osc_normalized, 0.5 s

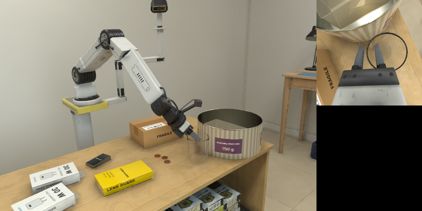R 683 190 957, 23 64 -73, 94 -34 0, 26. Camera 1292 -418 1339, -78 56 -28, 60 80 -5

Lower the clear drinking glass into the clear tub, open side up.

[0.004, -0.002, -0.006, 0.000, 0.000, 0.000, 1.00]
